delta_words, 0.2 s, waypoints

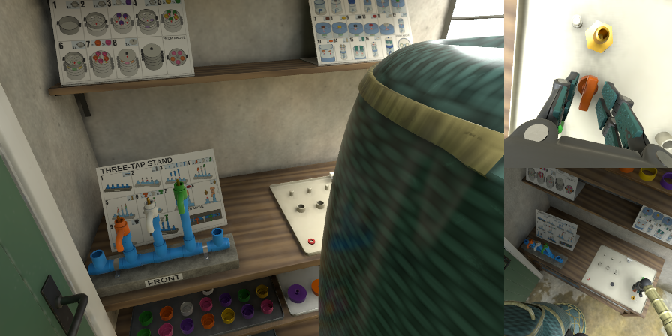R 573 667 948, 0 100 0, -96 0 -28, 40. Base. Camera 722, -2 48 88, 100 4 0

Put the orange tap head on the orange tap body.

R right 0 tipaway 0 close 40 B500500500
